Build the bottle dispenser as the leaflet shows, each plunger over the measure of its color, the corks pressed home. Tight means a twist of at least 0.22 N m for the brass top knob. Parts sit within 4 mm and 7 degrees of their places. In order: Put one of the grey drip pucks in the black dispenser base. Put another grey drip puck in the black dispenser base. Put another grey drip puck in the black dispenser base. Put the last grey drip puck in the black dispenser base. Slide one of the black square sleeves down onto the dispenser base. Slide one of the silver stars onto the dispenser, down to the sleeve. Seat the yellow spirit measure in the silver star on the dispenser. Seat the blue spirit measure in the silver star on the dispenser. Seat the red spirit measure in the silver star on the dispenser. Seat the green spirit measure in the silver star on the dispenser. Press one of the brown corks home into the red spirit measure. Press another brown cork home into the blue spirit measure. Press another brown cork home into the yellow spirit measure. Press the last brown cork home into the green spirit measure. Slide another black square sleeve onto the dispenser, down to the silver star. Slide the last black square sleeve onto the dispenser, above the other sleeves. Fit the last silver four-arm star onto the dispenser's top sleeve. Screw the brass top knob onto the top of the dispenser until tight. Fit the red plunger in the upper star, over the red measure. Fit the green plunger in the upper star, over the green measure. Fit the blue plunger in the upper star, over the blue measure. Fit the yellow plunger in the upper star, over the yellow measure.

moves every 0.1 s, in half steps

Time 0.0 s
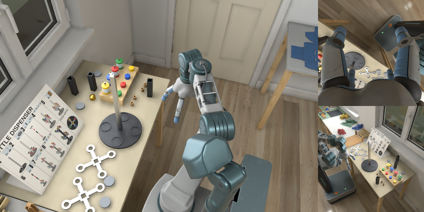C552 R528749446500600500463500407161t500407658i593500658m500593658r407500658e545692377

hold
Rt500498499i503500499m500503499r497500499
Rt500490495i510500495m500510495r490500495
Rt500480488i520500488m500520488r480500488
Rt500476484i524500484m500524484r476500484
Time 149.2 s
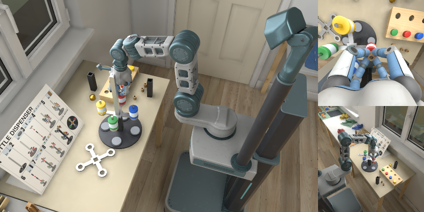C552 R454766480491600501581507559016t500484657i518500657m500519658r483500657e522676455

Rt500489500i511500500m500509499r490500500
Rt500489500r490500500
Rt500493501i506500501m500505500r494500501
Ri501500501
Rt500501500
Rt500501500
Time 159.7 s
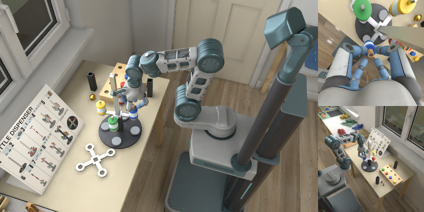C552 R471763457491599509529494596034t500474657i526500657m500527658r473500657e545676444

R523474529498494499500
R535480555495490496500
R540486580492486494500
R531494598491482492500
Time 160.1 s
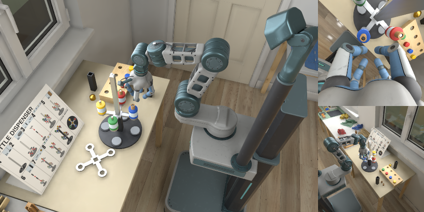C552 R478758470493600505520497598034t500474657i526500657m500527658r473500657e550677446

R514504605489480494500
R493518606488478493500
R479526604488476493500
R468534601488476495500
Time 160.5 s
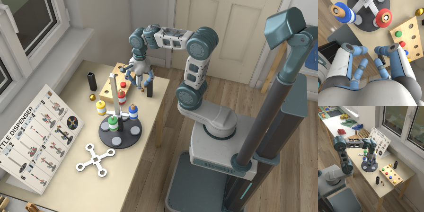C552 R477761489498600496505504600034t500474657i526500657m500527658r473500657e539675459

R467540597487476497500
R468548593487476497500
R469556588488478498500
R474564582490480500500
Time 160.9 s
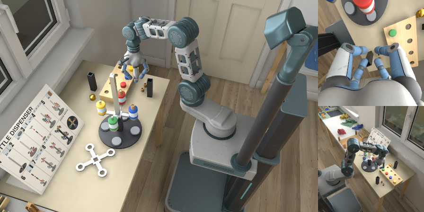C552 R470773511503599485486515598034t500474657i526500657m500527658r473500657e523679480

R480572577490482500500
R492582569493484499500
R504588561494490501500
R517592548499494502500
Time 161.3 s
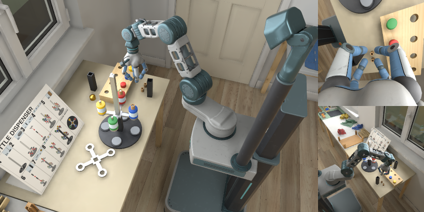C552 R469791526505598479476522595034t500474657i526500657m500527658r473500657e513689497

R525592542
R530584530
R527570520
R521552512
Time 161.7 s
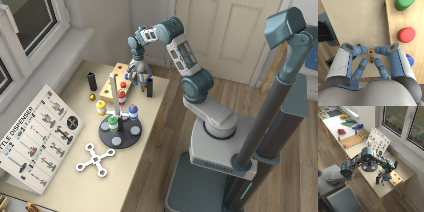C552 R475807532505598479476521595034t500474657i526500657m500527658r473500657e511696506

R515534504
R509516502
R502504501
hold
hold
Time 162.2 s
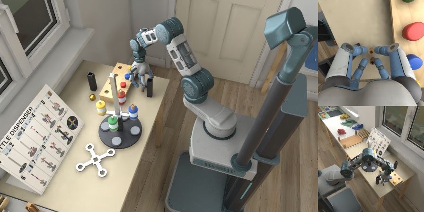C552 R477811532505598480476521595034t500474657i526500657m500527658r473500657e511698508

hold
R500516497
R501532496t500506500i495500500m500494500r506500500
R502538494t500512500i488500500m500487500r512500500
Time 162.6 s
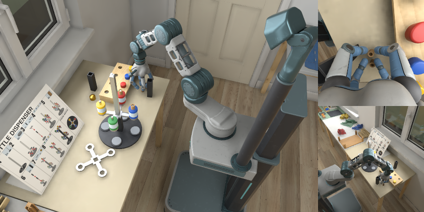C552 R477814532505598480476521595033t500474657i526500657m500526658r474500657e509699508

R502534494500502500500t500512500r512500500
R501522496t500503499i496500498m500495498r504500498
R500508497500500500500t500510494i485500491m500483490r516500491
Rt500519488i472500482m500470480r529500481
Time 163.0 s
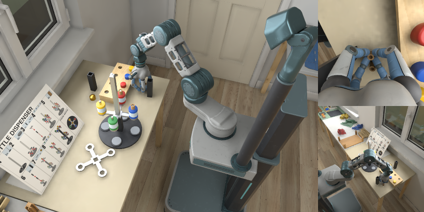C552 R477819531505598480476521595015t500483657i516500656m500517657r483500656e508702510

Rt500525484i466500476m500463473r536500475
Rt500523485m500464474
hold
hold
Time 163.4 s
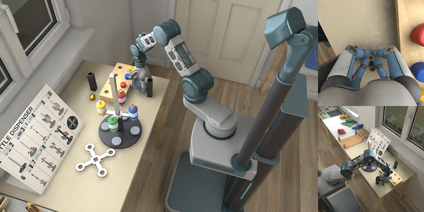C552 R477819531505598480476521595013t500485655i515500655m500517657r483500656e508702509

R493486489500496500500t500521487
R484470479500492500500
R470448465502484501500
R461432453502478501500
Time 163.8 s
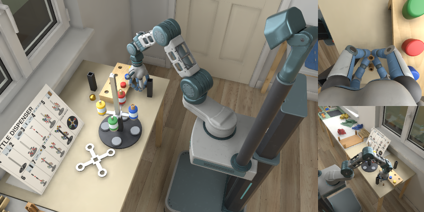C552 R472811525506598481468520593013t500485655i515500655m500517657r484500656e508698505

R452422445503472503500
R449420442502468504500
R445422444502464504500
R442424447502464501500
